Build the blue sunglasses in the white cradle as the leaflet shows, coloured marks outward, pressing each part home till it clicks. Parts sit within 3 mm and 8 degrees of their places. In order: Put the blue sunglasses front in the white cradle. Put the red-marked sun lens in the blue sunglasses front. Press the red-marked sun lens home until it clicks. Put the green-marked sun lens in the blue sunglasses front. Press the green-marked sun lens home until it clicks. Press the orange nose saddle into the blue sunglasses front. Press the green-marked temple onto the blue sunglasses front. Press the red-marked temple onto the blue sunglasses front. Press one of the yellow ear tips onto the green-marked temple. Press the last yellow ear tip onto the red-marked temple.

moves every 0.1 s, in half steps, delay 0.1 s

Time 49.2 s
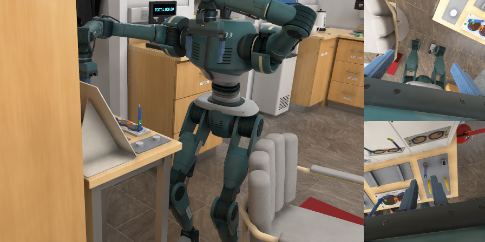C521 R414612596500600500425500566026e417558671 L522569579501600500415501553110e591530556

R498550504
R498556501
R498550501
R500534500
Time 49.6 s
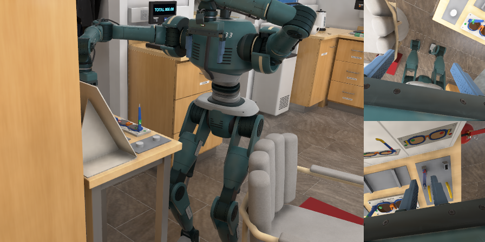C521 R414621596500600500425500566026e417562671 L522569579501600500415501553110e591530556

R500516500
R500506500
hold
R500500500500500500474
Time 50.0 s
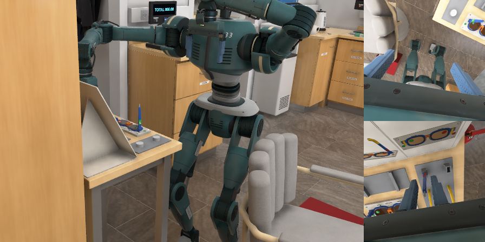C521 R414625596500600500425500566026e417564671 L522569579501600500415501553110e591530556

hold
hold
hold
hold
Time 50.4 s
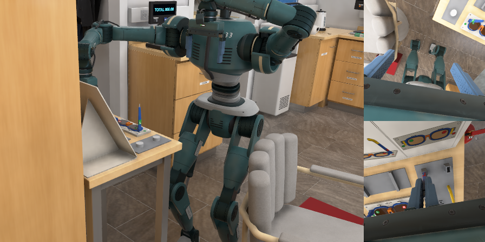C521 R414625596500600500425500566005e417564671 L522569579501600500415501553110e591530556

hold
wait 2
R500482500
R503462501
R523446506
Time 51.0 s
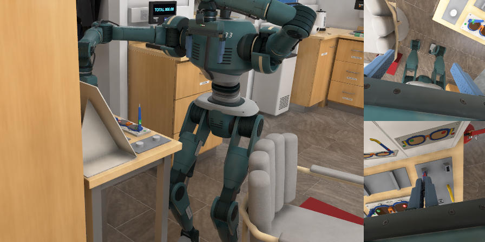C521 R414623596500600500425500566005e417563671 L522569579501600500415501553110e591530556

R547446511
R570462517
R586482523e499488513
R592496524502498499500e500488507
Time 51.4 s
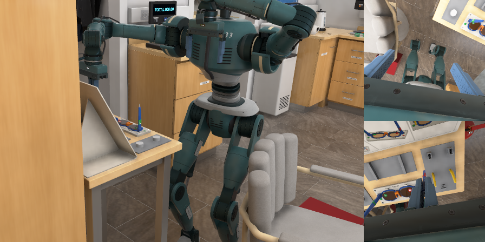C521 R425614599500600500425500566005e417560673 L522569579501600500415501553110e591530556

R586500523
R565510516
R541516510
R518514505
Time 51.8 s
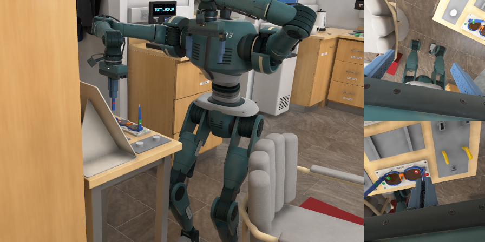C521 R441614603500600500424500565005e417558674 L522569579501600500415501553110e591531556

hold
hold
R500500500
R500502500
R500510500498498501500
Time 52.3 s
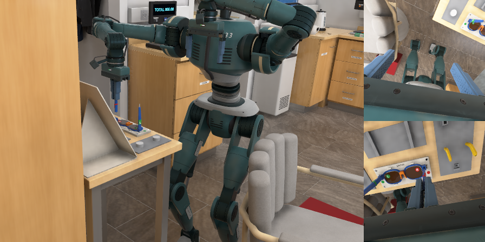C521 R443616604500600500424500565005e417559674 L522569579501600500415501553110e591531556

R499516498
R499518498497500499500
R499516498
R500514500
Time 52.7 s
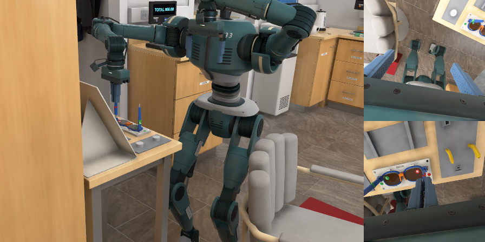C521 R442619603500600499424501565005e417560674 L522569579501600500415501553110e591531556

R500514500
R500514500
R500514500
R500514500
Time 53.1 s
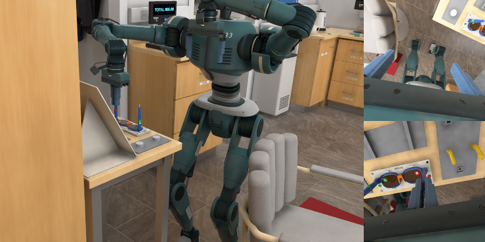C521 R442622603500600499424501565005e417561674 L522569579501600500415501553110e591531556

R500514500
R500518500
R500522500
hold
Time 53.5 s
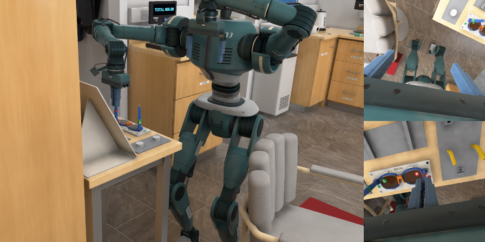C521 R442622603500600499424501565005e417562674 L522569579501600500415501553110e591531556

hold
R500514500
R500506500
R500504500
hold
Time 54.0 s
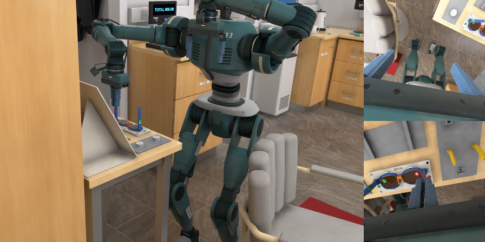C521 R442622603500600499424501565005e417562674 L522569579501600500415501553110e591531556

hold
R500500500
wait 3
R500500500500500500511
hold
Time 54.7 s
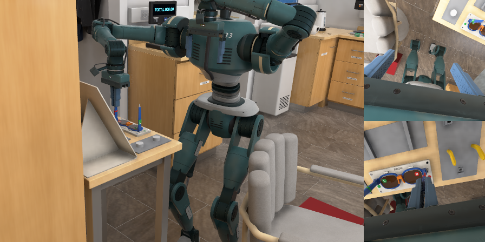C521 R442622603500600499424501565005e417562674 L522569579501600500415501553110e591531556

hold
hold
R500494500
R500476500
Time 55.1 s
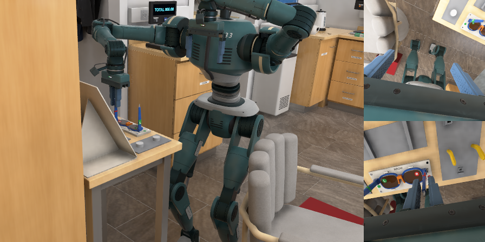C521 R442622603500600499424501565016e417562674 L522569579501600500415501553110e591531556

R497452499500500500510
R487428502
R466432507
R433470512
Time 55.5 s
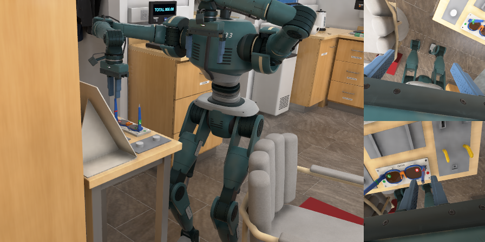C521 R440611604500600498424501565026e417559675 L522569579501600500415501553110e591531556

R417518517503500501500
R428560516503502501500
R455576509
R481570504
